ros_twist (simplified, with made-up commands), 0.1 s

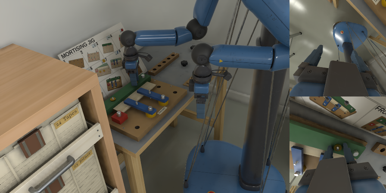R 477 -32 868, 0 0 -100, 9 -100 0, 36. L 139 216 925, 0 0 -100, 0 -100 0, 94. Base. Camera 93 1064 1596, 24 -78 -58, -97 -22 -11

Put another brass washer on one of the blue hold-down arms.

right_twist: {linear: {x: -0.015, y: -0.011, z: 0.068}, angular: {x: 0.00, y: 0.00, z: 0.04}}
right_gripper: {position: 0.040}
left_twist: {linear: {x: 0.000, y: 0.000, z: 0.000}, angular: {x: 0.00, y: 0.00, z: 0.00}}
left_gripper: {position: 0.094}
cmd_vel: {linear: {x: 0.000, y: 0.000}, angular: {z: 0.00}}
